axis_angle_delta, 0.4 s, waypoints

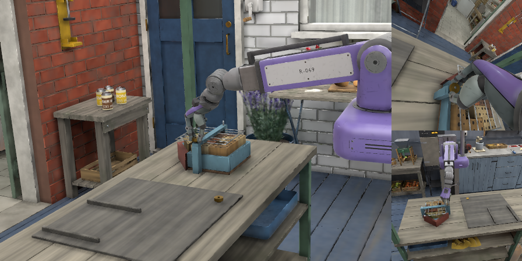R 662 -117 125, 0 1 -100, 90 -44 -1, 18, tips 14 29 121, 24 62 123, 6 63 123, -8 28 65, -17 31 56. Base. Camera -116 1520 674, 41 -87 -28, -91 -42 -5

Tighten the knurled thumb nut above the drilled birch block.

rotation: -0.01 0.01 -1.00 52.9; gripper: 0.4; thumb: 0.3 1.2 -0.4; index: -0.2 -0.8 -0.2; middle: 0.0 -0.5 -0.2; ring: 0.0 0.0 0.0; little: 0.0 0.0 0.1
base: 0.0 0.0 0.0
